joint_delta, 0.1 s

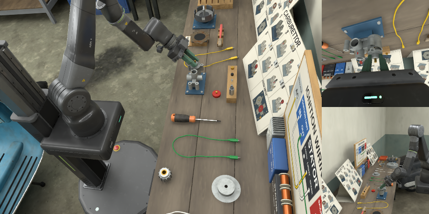R joints -53 44 110 -87 38 -39, 479 317 929, 69 -12 -72, 18 98 0, 21. Torso joints 480. Base. Camera 635 -521 1732, -25 57 -78, 97 19 -18

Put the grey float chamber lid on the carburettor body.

R503509503482497519480 B500500500
